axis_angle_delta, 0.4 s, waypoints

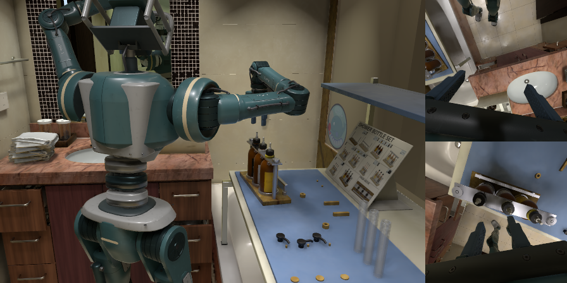R 521 -233 1140, 1 -1 -100, -37 -93 0, 42. L 347 231 1414, 0 0 -100, 0 100 0, 110. Base. Camera -816 -667 1462, 87 41 -28, 43 -90 0

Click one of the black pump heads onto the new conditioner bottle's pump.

right position: -7.8 -6.5 0.1; rotation: 0.02 0.02 -1.00 19.7
left position: 0.0 0.0 0.0
